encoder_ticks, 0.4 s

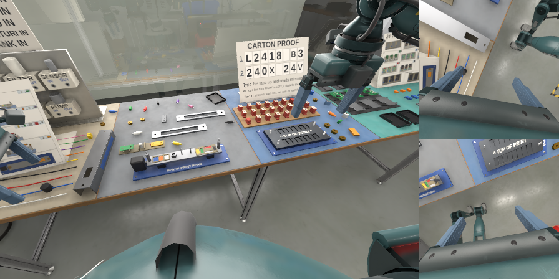R joints 109 67 -87 109 -76 107 -135, 399 -319 1074, 0 0 -100, 0 -100 0, 110. L joints 61 81 -53 110 94 -96 -46, 382 393 963, -1 -10 -99, -96 -27 3, 110. Torso joints 371. Base. Head -8 45. Camera 110 -11 1301, 70 -10 -71, -14 -99 0
3286,2809,1058,3293,1185,3260,510,110,2741,2972,1439,3300,3119,953,1524,110,371,0,0,2048,1956,2560

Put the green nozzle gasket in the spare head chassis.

3285,2809,1059,3293,1185,3260,510,110,3087,2947,1056,3290,3109,987,1408,110,371,0,0,2048,1956,2560
